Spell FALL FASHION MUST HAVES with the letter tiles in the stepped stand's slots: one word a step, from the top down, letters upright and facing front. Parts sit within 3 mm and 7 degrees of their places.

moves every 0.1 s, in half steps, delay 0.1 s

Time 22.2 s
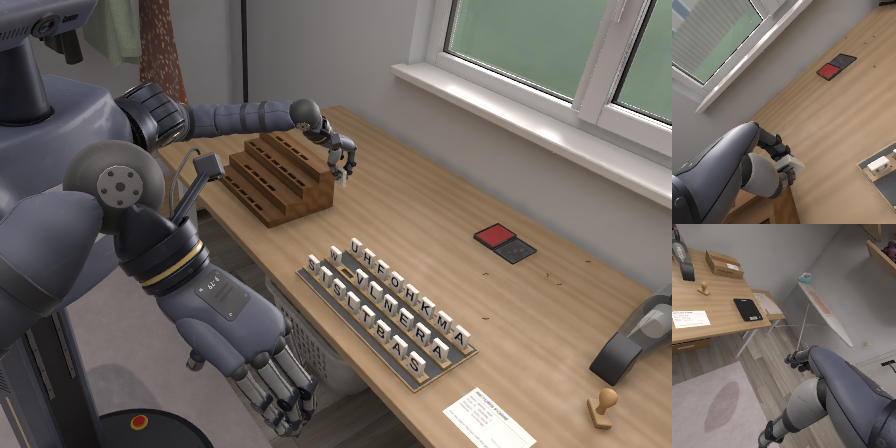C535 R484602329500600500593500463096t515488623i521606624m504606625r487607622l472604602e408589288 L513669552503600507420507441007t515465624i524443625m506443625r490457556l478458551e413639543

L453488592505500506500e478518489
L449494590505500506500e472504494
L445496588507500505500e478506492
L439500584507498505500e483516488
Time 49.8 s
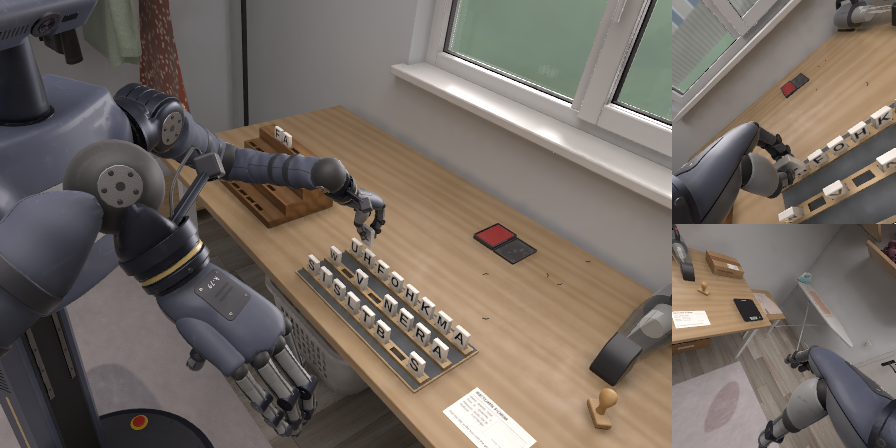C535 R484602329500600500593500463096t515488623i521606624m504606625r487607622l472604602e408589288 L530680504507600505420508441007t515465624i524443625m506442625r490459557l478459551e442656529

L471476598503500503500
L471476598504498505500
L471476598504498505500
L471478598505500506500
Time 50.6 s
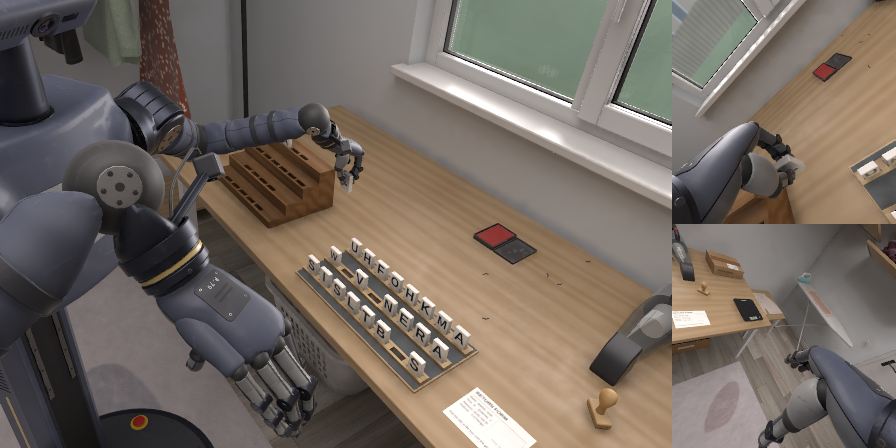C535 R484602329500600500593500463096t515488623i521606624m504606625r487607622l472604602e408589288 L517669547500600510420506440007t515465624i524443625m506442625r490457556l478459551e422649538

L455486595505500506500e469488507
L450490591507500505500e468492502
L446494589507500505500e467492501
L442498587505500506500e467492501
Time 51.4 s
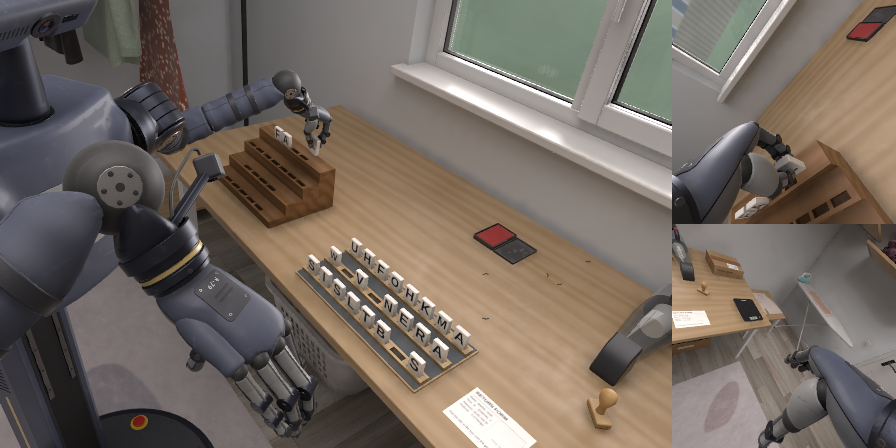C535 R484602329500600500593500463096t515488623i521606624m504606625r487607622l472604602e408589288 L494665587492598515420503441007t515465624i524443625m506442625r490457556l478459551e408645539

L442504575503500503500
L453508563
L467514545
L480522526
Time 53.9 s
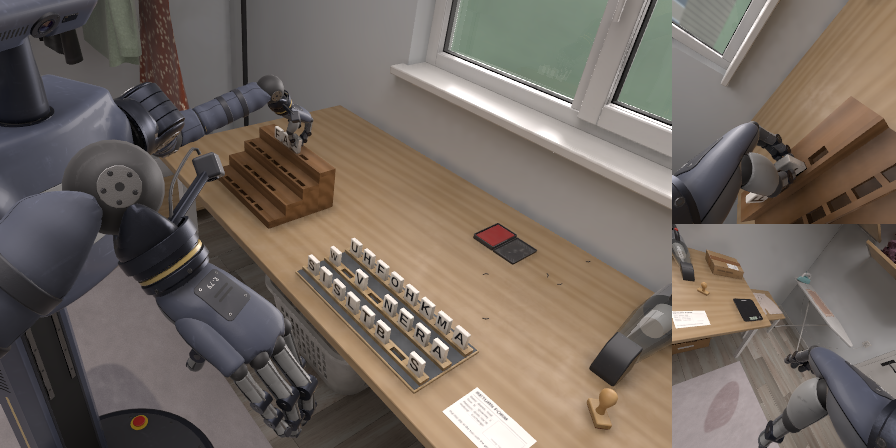C535 R484602329500600500593500463096t515488623i521606624m504606625r487607622l472604602e408589288 L482676605490598519420503440007t515465624i524443625m507442625r490457556l478459551e404647537

L497512503492500493500
L495512507486500488500
L493514508482500487500
L495514507484500487500
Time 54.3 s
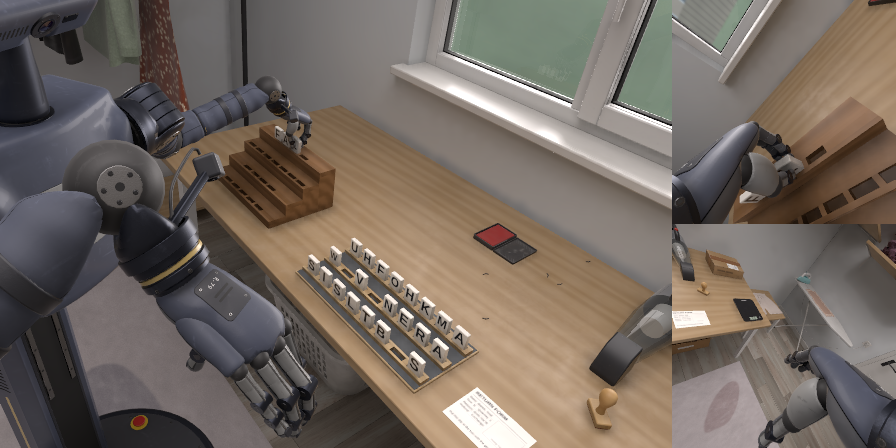C535 R484602329500600500593500463096t515488623i521606624m504606625r487607622l472604602e408589288 L482678606494599513421503439007t515465624i524443625m507442625r490457556l478459551e404647537

L497512505490500490500
L497508503493500495500
hold
hold
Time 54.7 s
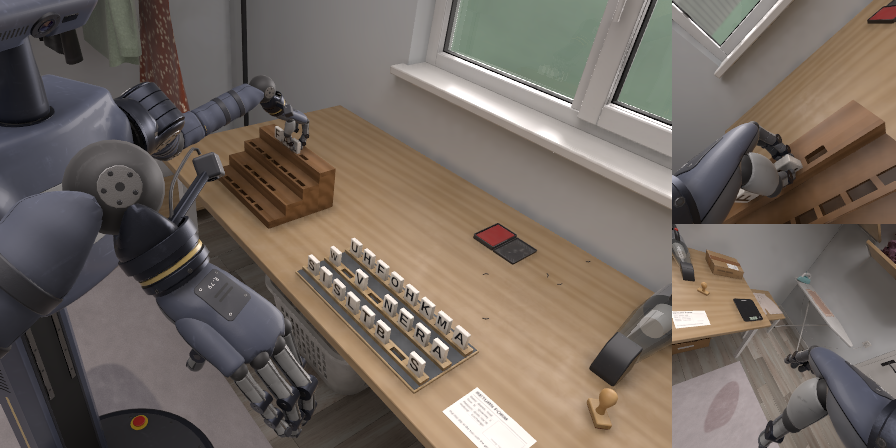C535 R484602329500600500593500463096t515488623i521606624m504606625r487607622l472604602e408589288 L481680606501600504421503439007t515465624i524443625m507442625r490457556l478459551e405648537

hold
Lt501493498i499504499m499504498
Lt500501500i500501500m500501500
Lt500502500i500499500m500498500
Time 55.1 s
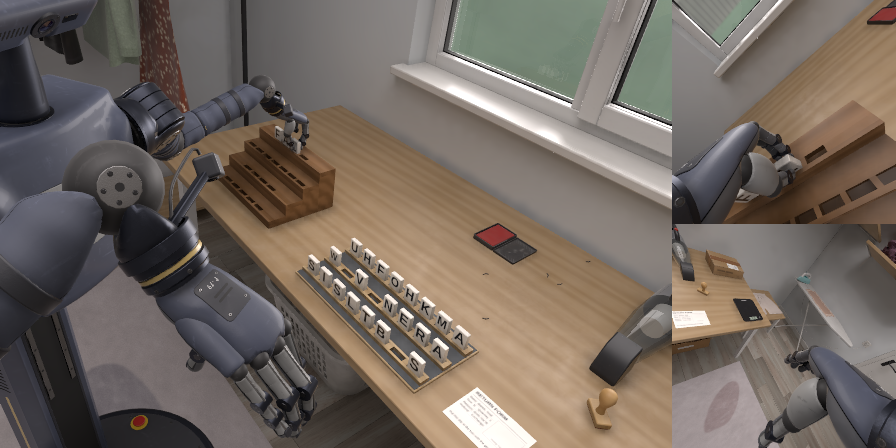C535 R484602329500600500593500463096t515488623i521606624m504606625r487607622l472604602e408589288 L481680606501600504421503439007t515465624i524443625m507442625r490457556l478459551e405648537

Lt500502500i500497500m500497500
Lt500503500i500496500m500496500
Lt500504500i500495500m500495500r500501502l500501501
Lt500502500r500503503l500501504
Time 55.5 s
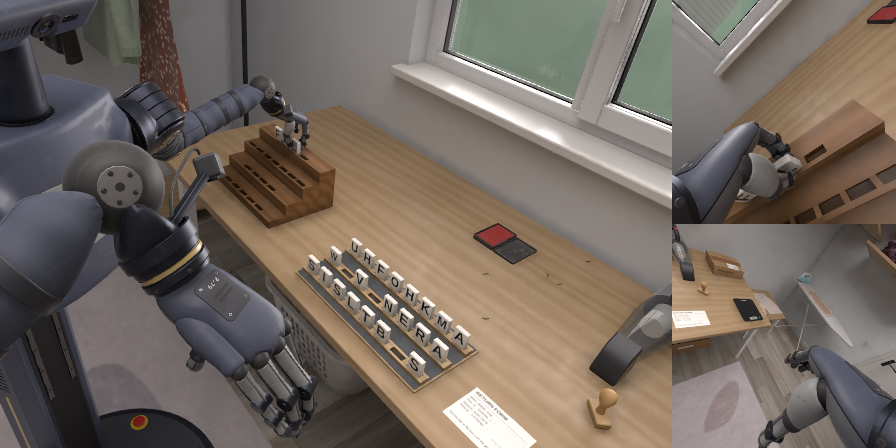C535 R484602329500600500593500463096t515488623i521606624m504606625r487607622l472604602e408589288 L481680606501600504421503439013t515468624i524440625m507439626r490457556l478459551e405648537

Lt500501500r500502506l500501503
Li499499500r500501504l501501505
Lr500500503l501501504
L500494500t500502500i500498500m499499500r500500502l501501504
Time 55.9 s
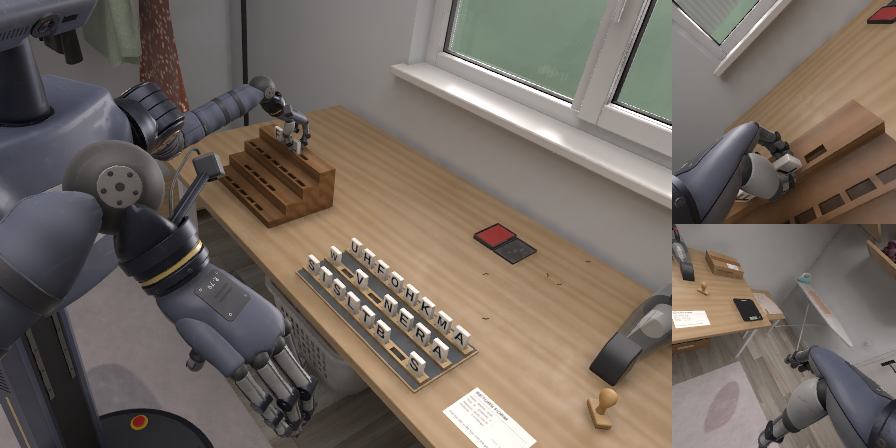C535 R484602329500600500593500463096t515488623i521606624m504606625r487607622l472604602e408589288 L481680606501600504421503439019t515470624i524436625m507436626r490460561l478460555e405648537

L500478500r500500502l500500502
L503460497i500499500r500500502l500500502
L505444493r500500502l500500501
L514444476r500500502
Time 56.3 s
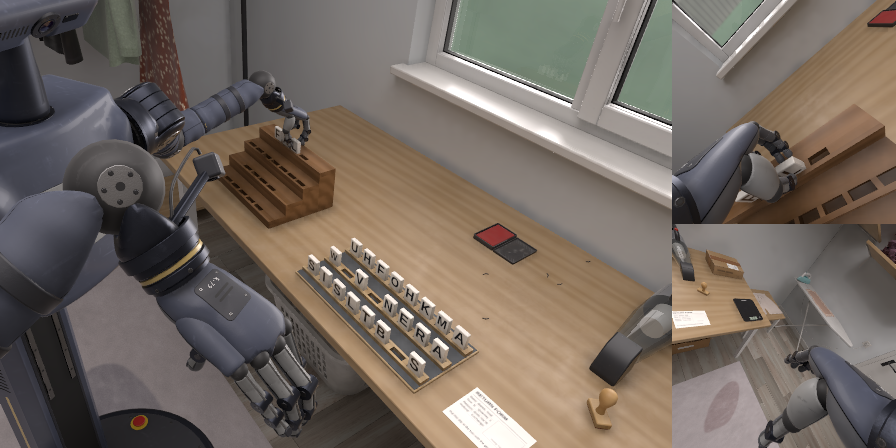C535 R484602329500600500593500463096t515488623i521606624m504606625r487607622l472604602e408589288 L481675606501600504421503439023t515472624i524435625m506435626r490460564l479461559e405647538

L528460452
L542478431t500501500i500499500m500498500e498498501
L553492416
L556500409
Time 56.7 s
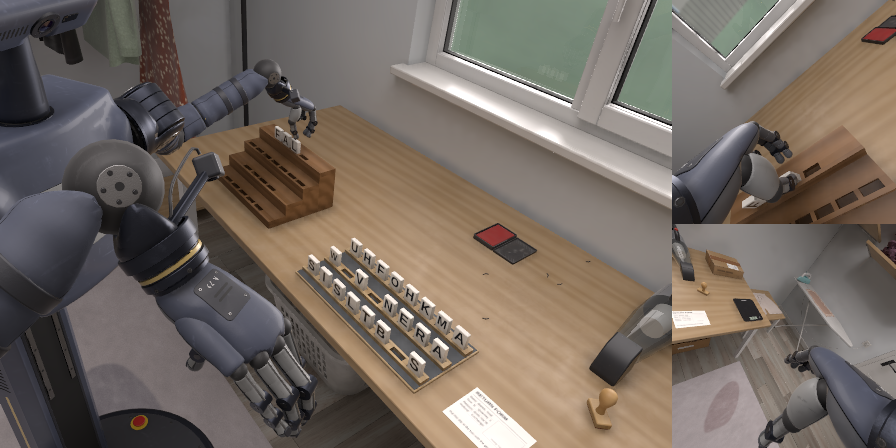C535 R484602329500600500593500463096t515488623i521606624m504606625r487607622l472604602e408589288 L487666597501600504421503439023t515472624i524434625m506434626r490460566l479461560e405645538

L557504408499500498500
L556504407
L555504405499502498500
L550506406500502497500
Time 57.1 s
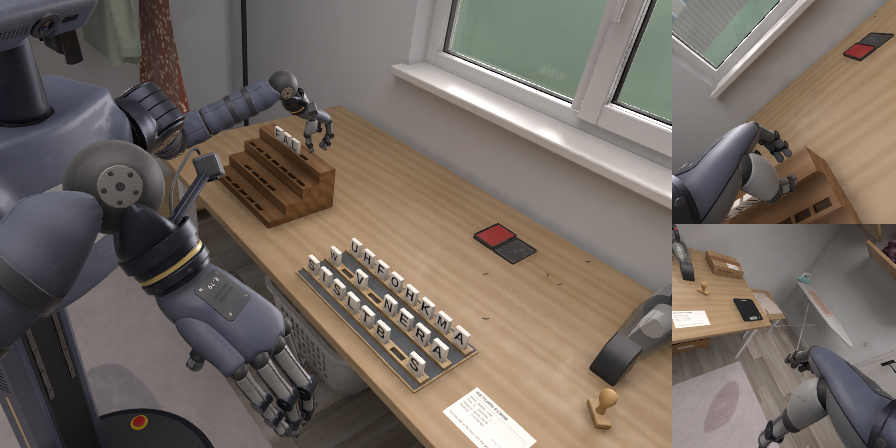C535 R484602329500600500593500463096t515488623i521606624m504606625r487607622l472604602e408589288 L499666577501600504421504439025t515473624i524434625m506433626r490460566l479461560e408648537

L545510403
L538516400e521502501
L532522400499502498500e520502499
L527526399e522508495
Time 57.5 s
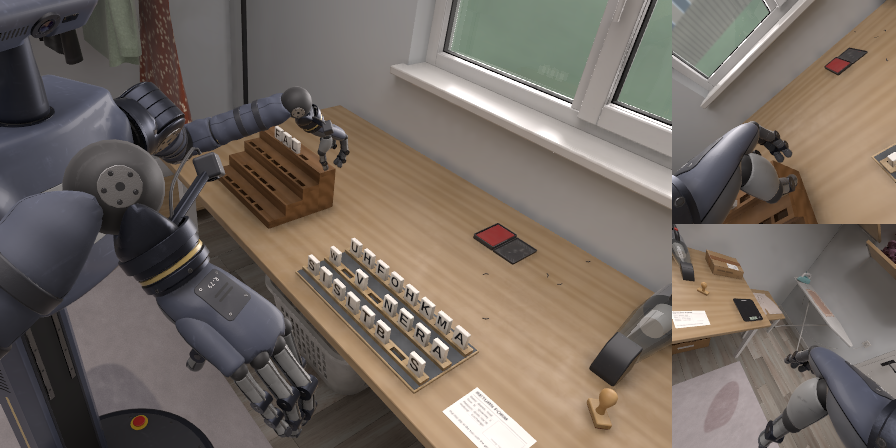C535 R484602329500600500593500463096t515488623i521606624m504606625r487607622l472604602e408589288 L509667556503600505421505440025t515473624i524434625m506433626r490460566l479461560e412650537

L523528397499500498500e525510496
L520528397500500497500
L517530397
L517532397
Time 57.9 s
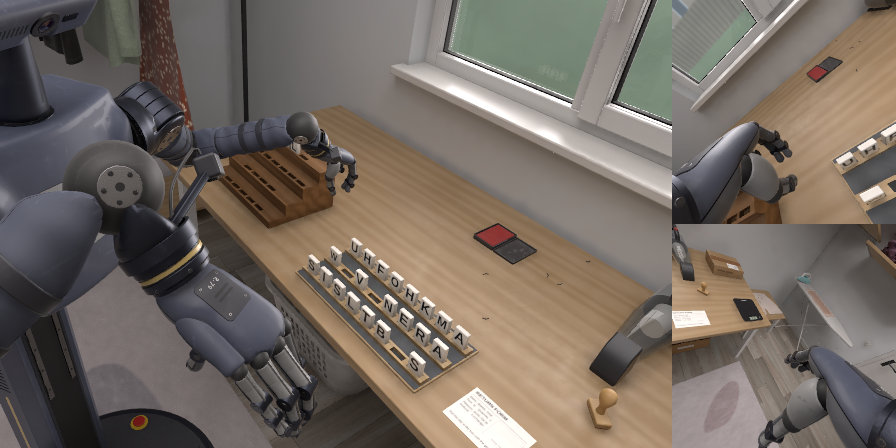C535 R484602329500600500593500463096t515488623i521606624m504606625r487607622l472604602e408589288 L514673533504600505420506440025t515473624i524434625m506433626r490460566l479461560e417652535

L516532398499502498500
L516532398e550512488
L516532398
L516532398499500498500
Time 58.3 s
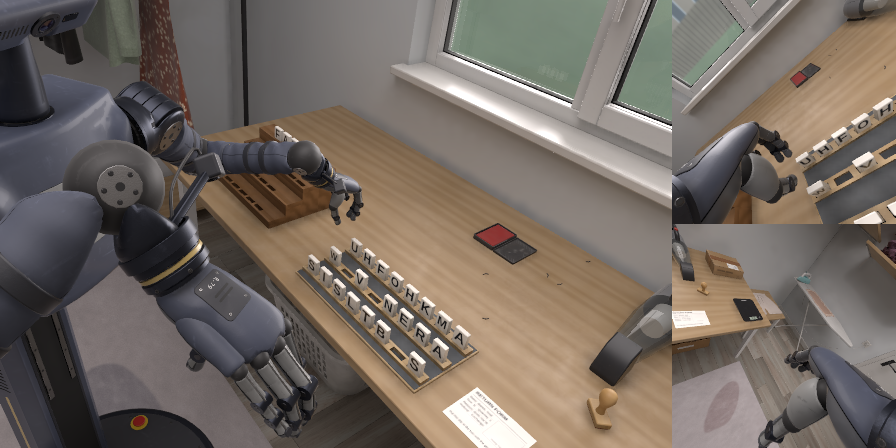C535 R484602329500600500593500463096t515488623i521606624m504606625r487607622l472604602e408589288 L517679511505600505420507440025t515473624i524434625m506433626r490460566l479461560e426656532

L514532396
L514532396
L516532398
L515534406500502500500
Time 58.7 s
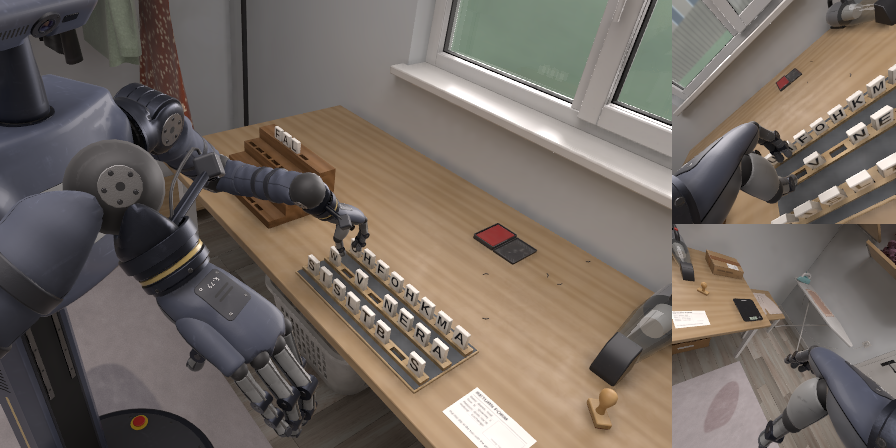C535 R484602329500600500593500463096t515488623i521606624m504606625r487607622l472604602e408589288 L520686489506600505420508440025t515473624i524434625m506433626r490460566l479461560e439662523

L513534423
L509534447
L503532472
L501526489e502502496
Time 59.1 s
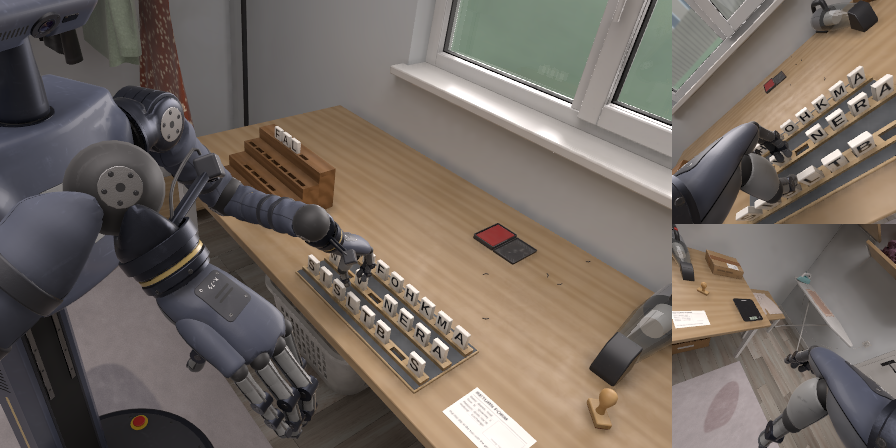C535 R484602329500600500593500463096t515488623i521606624m504606625r487607622l472604602e408589288 L523692472506600505420508441025t515473624i524434625m506433626r490460566l479461560e446669511

L499518496
L500512500
hold
hold
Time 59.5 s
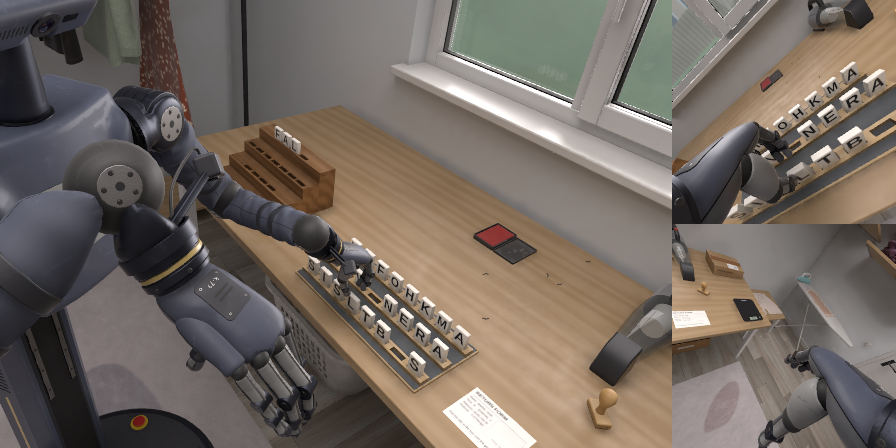C535 R484602329500600500593500463096t515488623i521606624m504606625r487607622l472604602e408589288 L523696470506600505420508441025t515473624i524434625m506433626r490460566l479461560e445670510

hold
L500518500
L500534500500498500500
L500544500
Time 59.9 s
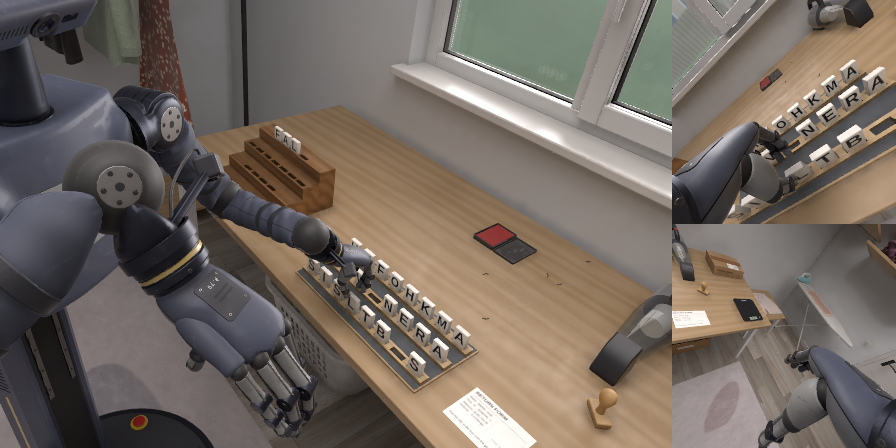C535 R484602329500600500593500463096t515488623i521606624m504606625r487607622l472604602e408589288 L523699470506600505420508441025t515473624i524434625m506433626r490460566l479461560e445670510

L500544500t500497500i500503500m500503500
L500536500t500495499m500503499
L500524500t500498500i500502500m500503500
hold
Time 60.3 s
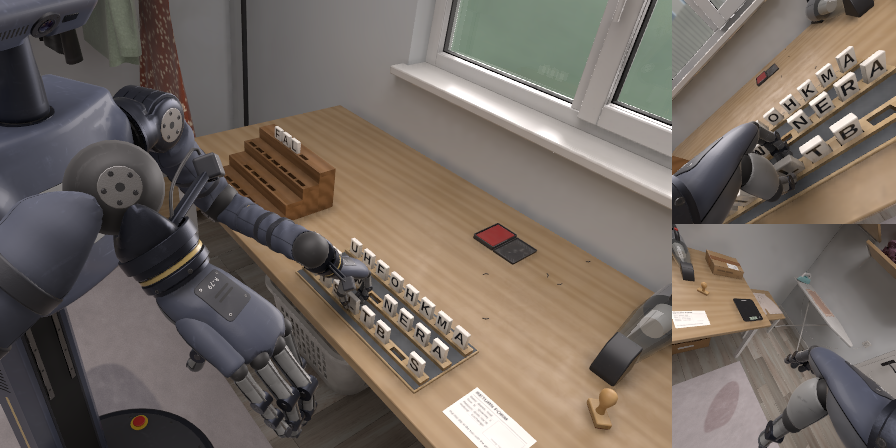C535 R484602329500600500593500463096t515488623i521606624m504606625r487607622l472604602e408589288 L523707470506600505420508440019t515470624i524436626m506435625r490460566l479461560e442672509

hold
hold
Lt500495500i500505500m500506500
hold
Lt500495500i500506500m500506500
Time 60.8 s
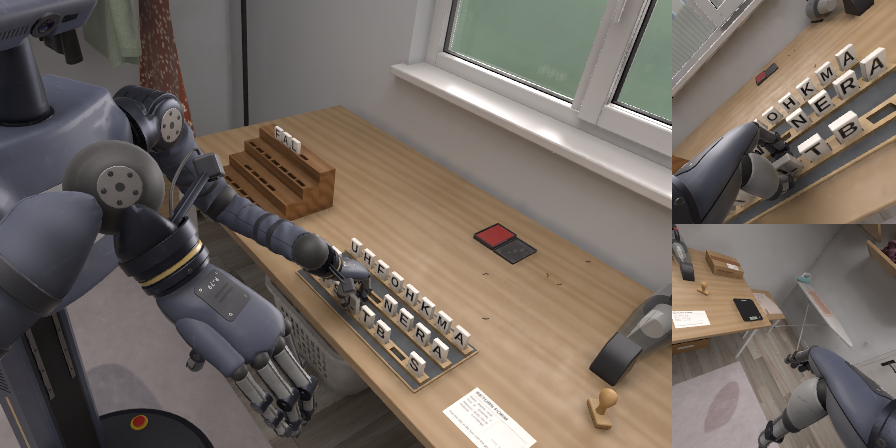C535 R484602329500600500593500463096t515488623i521606624m504606625r487607622l472604602e408589288 L523707470506600505420508440015t515468624i524439626m506439626r490460566l479461560e442672509

Lt500495500i500506500m500506500
Lt500500499i500506500m500501500
Lt501494498i499502499m500503498
Lt501488496i499504498m500505497r500500498l500500498
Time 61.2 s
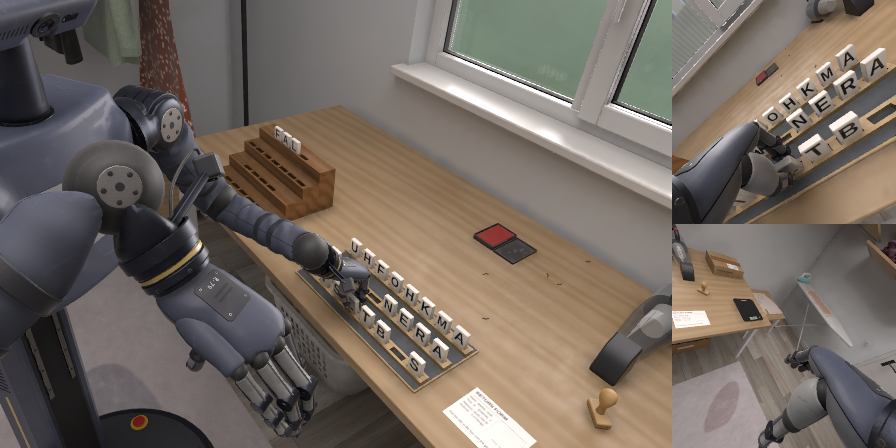C535 R484602329500600500593500463096t515488623i521606624m504606625r487607622l472604602e408589288 L523707470506600505420508440010t515467625i524443626m506443626r490460566l479461560e442672509

Lt502483495i498505497m500507497r500500497l501500497
L500500500i499506497
L500496500i499507497m499507496r500500497l501499497
L500490500m499508496r500500497
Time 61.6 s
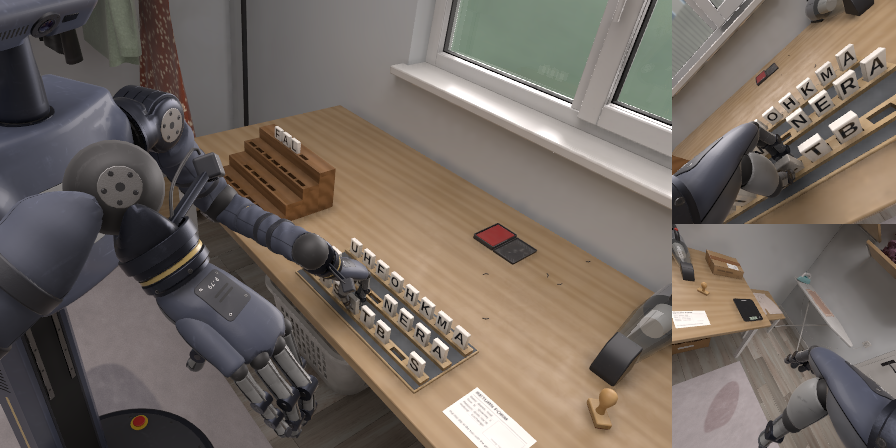C535 R484602329500600500593500463096t515488623i521606624m504606625r487607622l472604602e408589288 L523707470506600505420508440007t515465624i524442625m507443626r490460563l479461557e442672509

L500488500l500500498
L500484500r500500497l500500498
L500478500
L500464500r500499497l500499498e515490509
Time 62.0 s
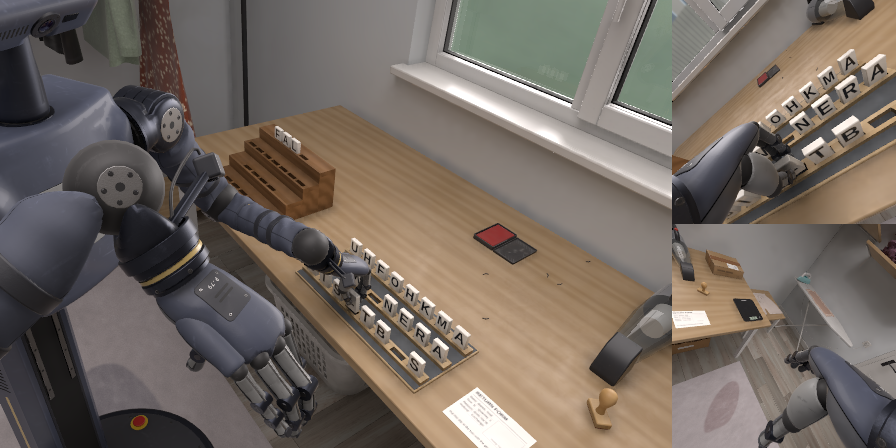C535 R484602329500600500593500463096t515488623i521606624m504606625r487607622l472604602e408589288 L523704470506600505420508440007t515465624i524443625m506443625r490460559l479460554e443672509

L500448500e522488508
L499436511e521484514
L495434532500500500500r499499499l500499498
L493440559
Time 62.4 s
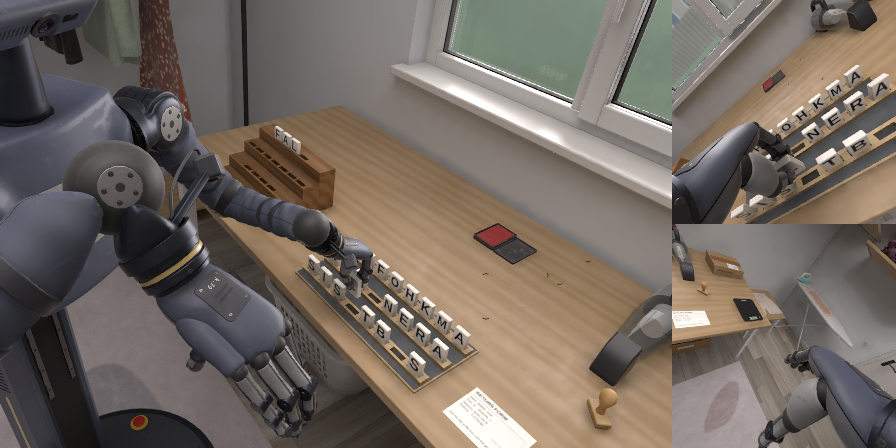C535 R484602329500600500593500463096t515488623i521606624m504606625r487607622l472604602e408589288 L523691472507600505420508440007t515465624i524443625m506443625r490459557l479459552e446669511

L491454584
L488466600t501486495m500507497r500498499
L487474605
L487476608501500502500
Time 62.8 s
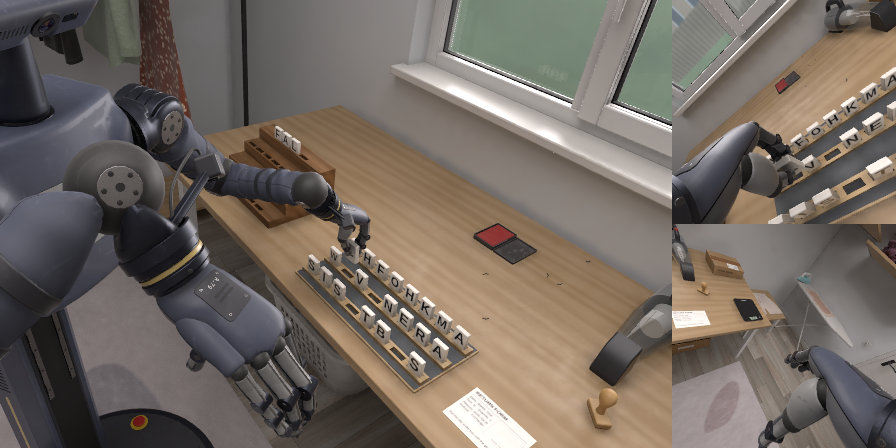C535 R484602329500600500593500463096t515488623i521606624m504606625r487607622l472604602e408589288 L521682491507600505420508440007t515465624i524443625m506443625r490458556l478458551e441662523

L488476607503500503500
L488476607505500503500
L488476607505500503500e458470531
L488478607504498505500e463474524
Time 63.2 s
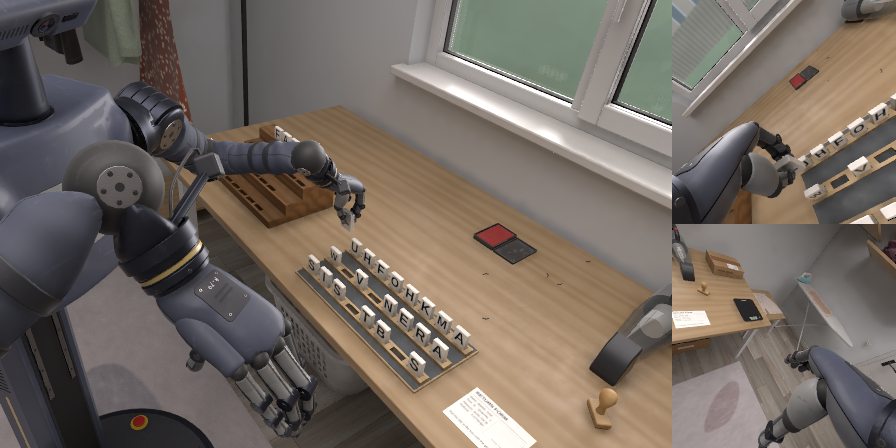C535 R484602329500600500593500463096t515488623i521606624m504606625r487607622l472604602e408589288 L518676514504600506420507441007t515465624i524443625m506443626r490457556l478458551e429655532

L487476605505498506500e471478518
L487476605505500506500e476480514
L490478606505500506500e481480515
L485480607507500505500
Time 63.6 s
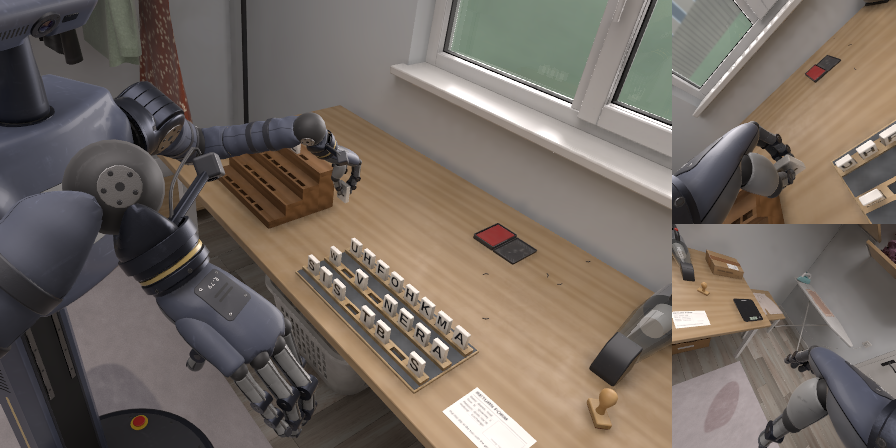C535 R484602329500600500593500463096t515488623i521606624m504606625r487607622l472604602e408589288 L516670537500600509420505441007t515465624i524443625m506443626r490457556l478458551e422650537

L478480604507500505500
L469484602505498506500
L462488600505498506500
L454492599507500505500
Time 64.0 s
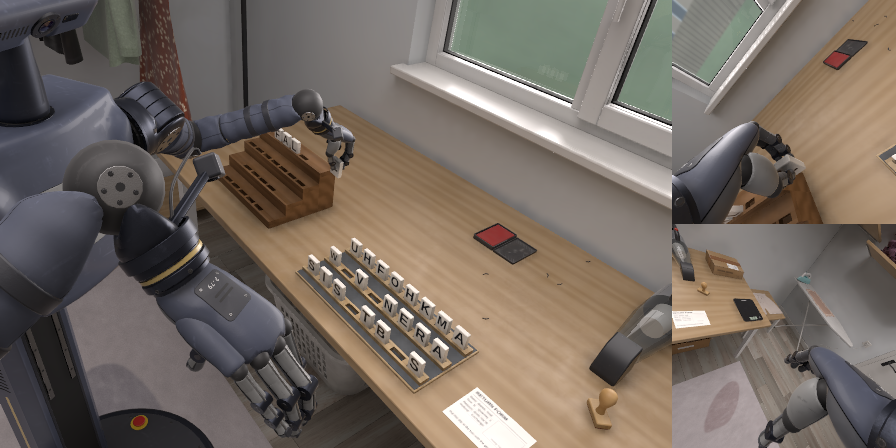C535 R484602329500600500593500463096t515488623i521606624m504606625r487607622l472604602e408589288 L510666560495599513420504440007t515465624i524443625m506443626r490457556l478458551e418648539

L445496595507500505500e467488503
L439500590504500505500e464488503
L435502588503500503500
L439504580503500503500
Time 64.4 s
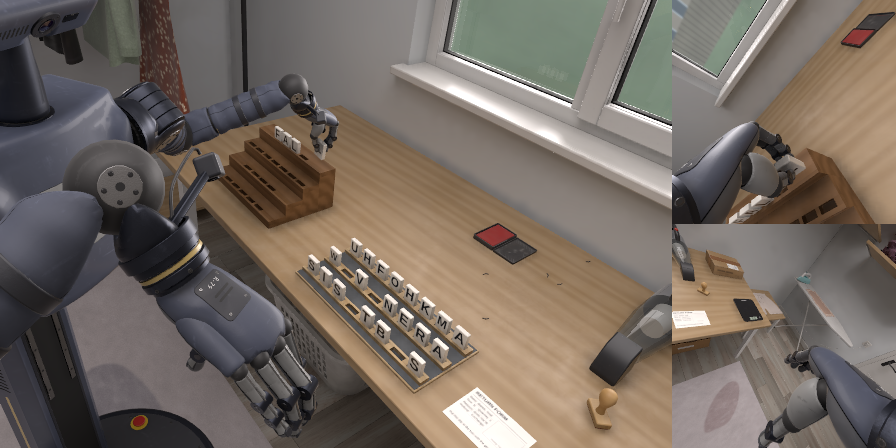C535 R484602329500600500593500463096t515488623i521606624m504606625r487607622l472604602e408589288 L498665581492598515419503441007t515465624i524443625m506443626r490457556l478458551e411646539

L448508567
L462516551
L477520532
L488520514
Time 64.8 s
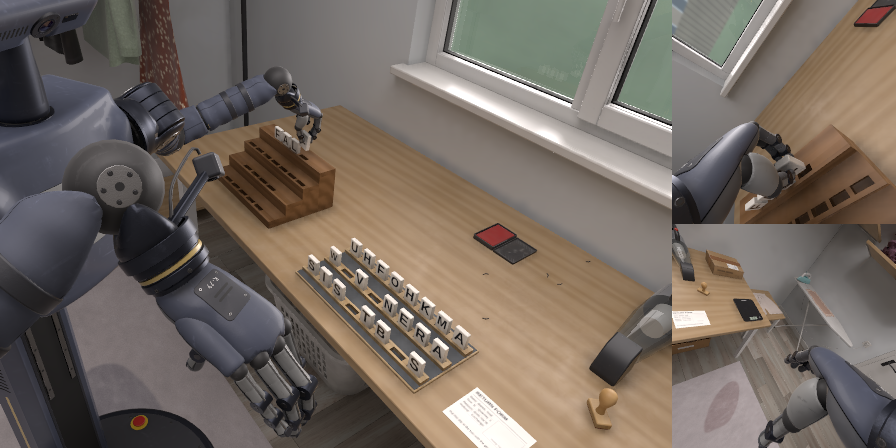C535 R484602329500600500593500463096t515488623i521606624m504606625r487607622l472604602e408589288 L488667594491598516419502441007t515465624i524443625m506443626r490457556l478458551e406646538

L495518504
L500514500
hold
hold
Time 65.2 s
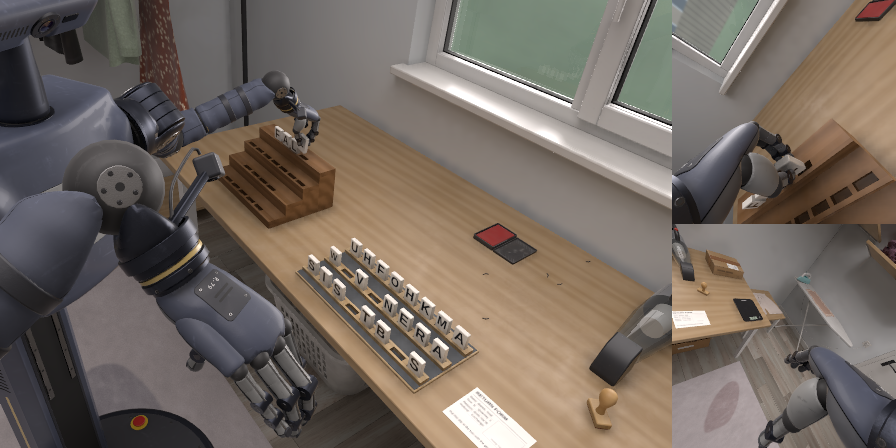C535 R484602329500600500593500463096t515488623i521606624m504606625r487607622l472604602e408589288 L487670595491598516419502441007t515465624i524443625m506443626r490457556l478458551e405647537

hold
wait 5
L504514502501500502500
L507526505503502503500
L507524505503502503500
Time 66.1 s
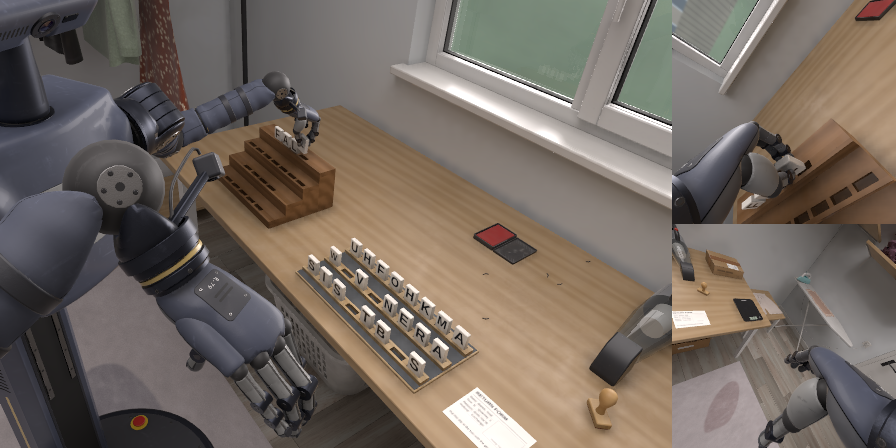C535 R484602329500600500593500463096t515488623i521606624m504606625r487607622l472604602e408589288 L488671595490598517419502441007t515465624i524443625m506443626r490457556l478458551e405647537

L505518503
L504514502
L501512502
L501510502
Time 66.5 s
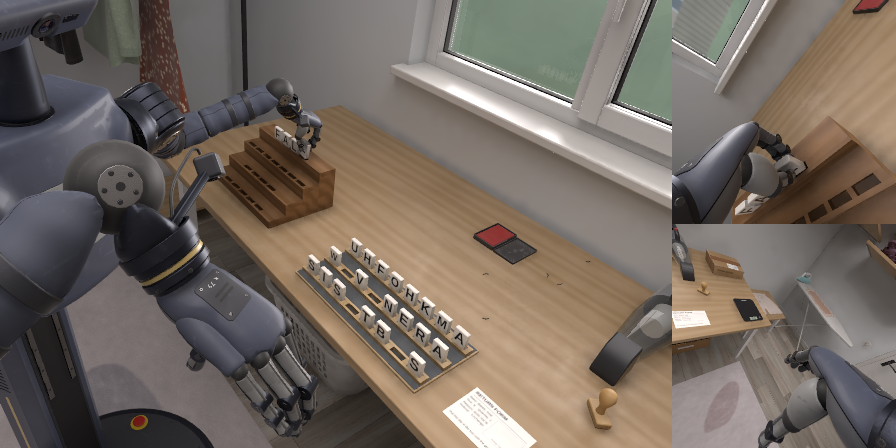C535 R484602329500600500593500463096t515488623i521606624m504606625r487607622l472604602e408589288 L489675596489598518419502442007t515465624i524443625m506443626r490457556l478458551e406648537

L502510499
L500510500497500497500
L497510503492500493500
L495512507486500488500
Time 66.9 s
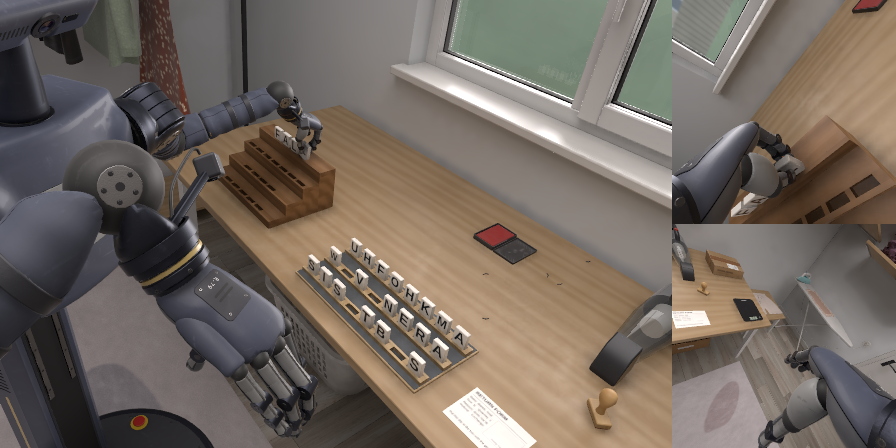C535 R484602329500600500593500463096t515488623i521606624m504606625r487607622l472604602e408589288 L489677596490598517419502442007t515465624i524443625m506443626r490457556l478458551e406648537

L493514508482500487500
L493514508483500488500
L497512505487500490500
L497508503
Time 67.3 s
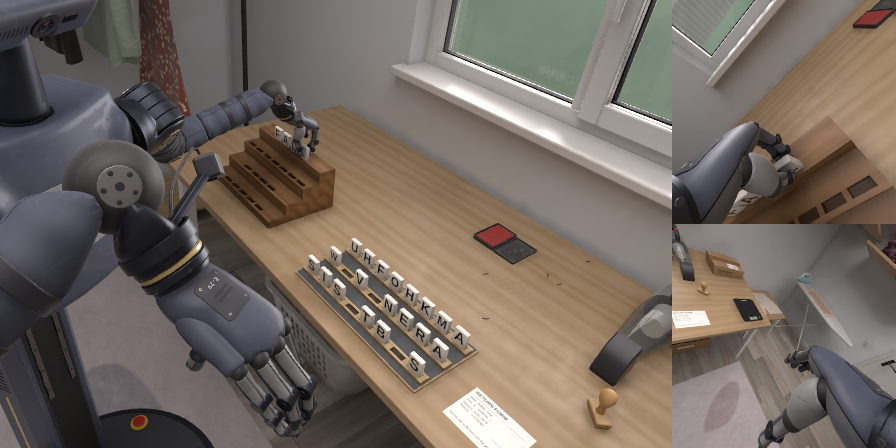C535 R484602329500600500593500463096t515488623i521606624m504606625r487607622l472604602e408589288 L488679597498600506419502441007t515465624i524443625m506443626r490457556l478458551e406650536

hold
hold
hold
Lt501493498i499504499m500504498
Lt500499500i500500501m500501500
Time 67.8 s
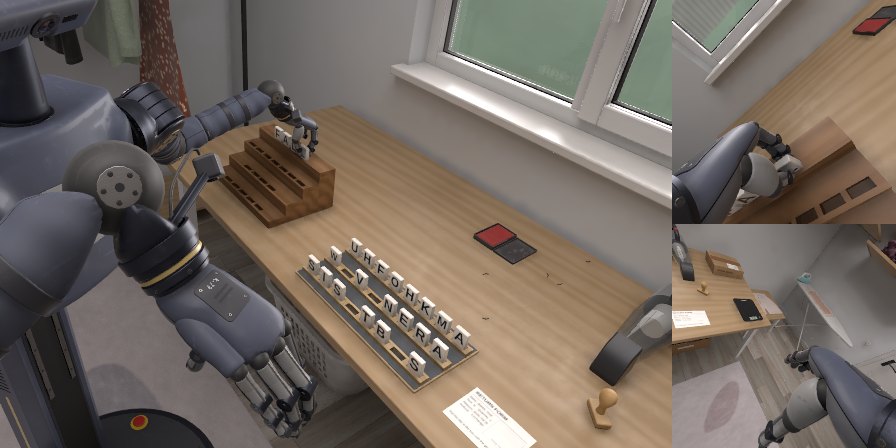C535 R484602329500600500593500463096t515488623i521606624m504606625r487607622l472604602e408589288 L488680597501600503419502441007t515465624i524443625m507443625r490457556l478458551e406650535

Lt500501500i500498500m500498500
Lt500503500i500497500m500497500
Lt500504500i500496499m500496500
hold
Li500497500m500496500r500502504l500501503
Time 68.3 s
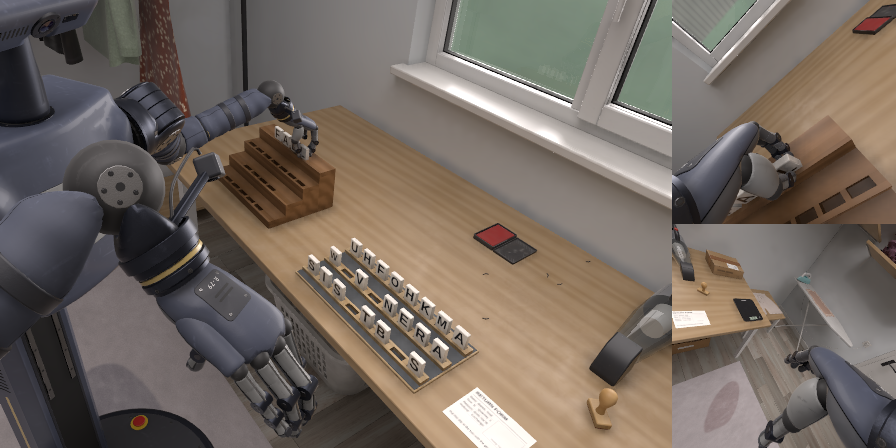C535 R484602329500600500593500463096t515488623i521606624m504606625r487607622l472604602e408589288 L488680597500600503419502441015t515469624i524439625m507439626r490457556l478458551e406650535

Lr500501503
L500492500t500502500i499497500m500497499r500502507l501502506
L500478500l500501503
L503458497r500500504e498478514
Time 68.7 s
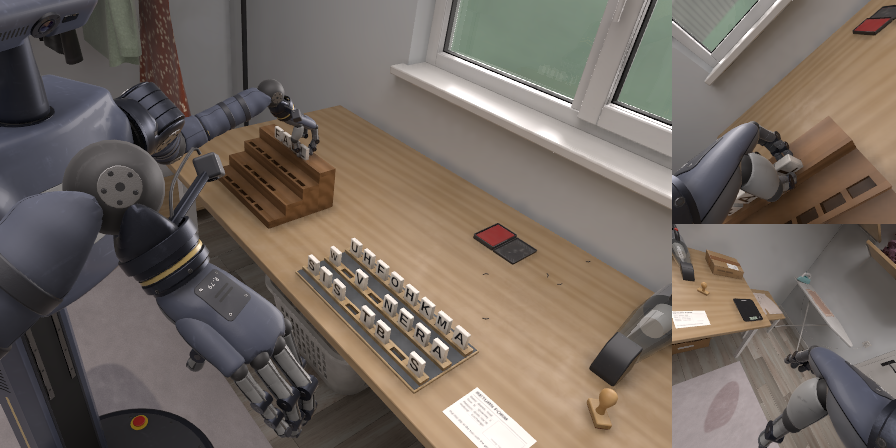C535 R484602329500600500593500463096t515488623i521606624m504606625r487607622l472604602e408589288 L488679597501600503419502441020t515471624i524436625m507435625r490459561l479460555e406650535

L507442492r500500502l500500502
L516444475r500500502
L528462449
L542480428t500502500i500499500m500499500l501500502
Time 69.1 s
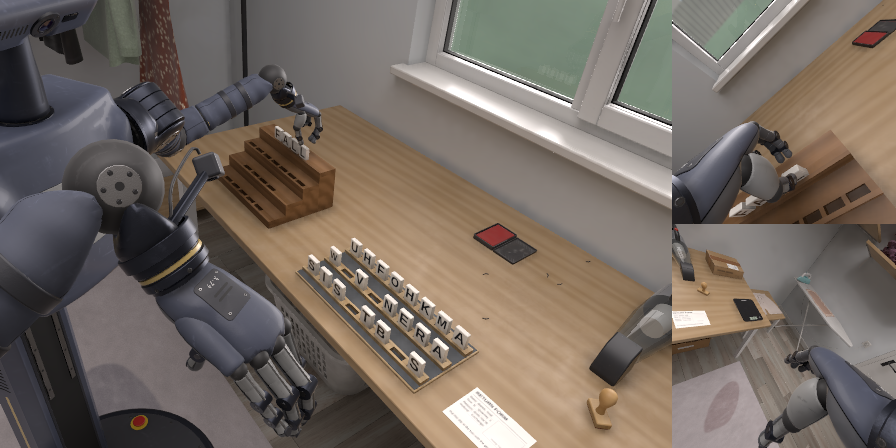C535 R484602329500600500593500463096t515488623i521606624m504606625r487607622l472604602e408589288 L490667594501600503419502441022t515472624i523435625m507435625r490459565l478461558e406647538

L551492413500500497500r500500501
L553500406
L555506405
L555510405499500498500e525502503
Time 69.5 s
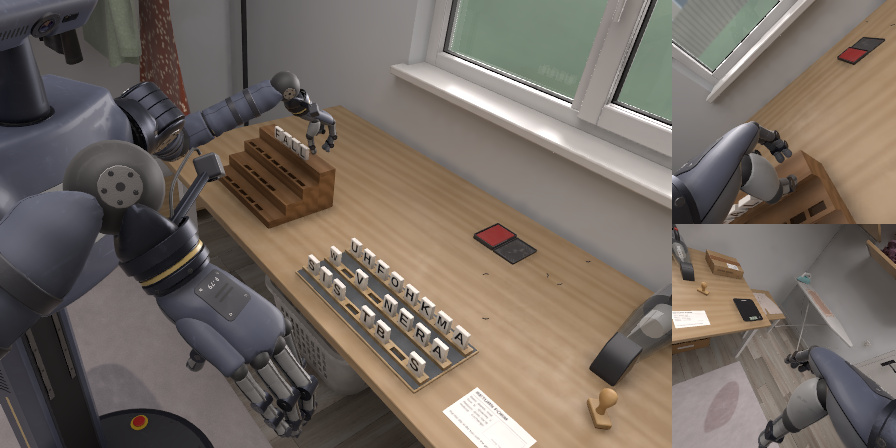C535 R484602329500600500593500463096t515488623i521606624m504606625r487607622l472604602e408589288 L501666574502600504419504441025t515473624i523434625m507434625r490459566l479461559e409649537

L555514405500500497500e528502503
L553520406e532504502
L554528408500500497500e538504500
L553532409
